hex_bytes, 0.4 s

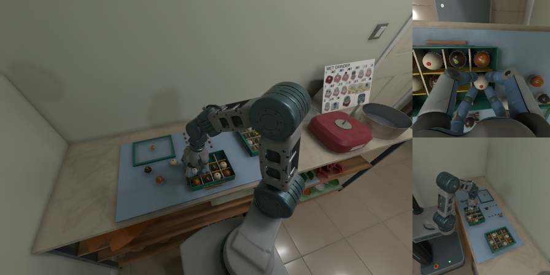R -54 648 406, -11 99 -4, -88 -8 46, 28, tips 0 -23 157, 24 0 157, 0 23 158, -23 0 157. Base. Camera 705, 0 73 69, 100 0 0

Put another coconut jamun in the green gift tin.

800800800800800800CD38007CB81084F80081780084D8177C2800813800800800
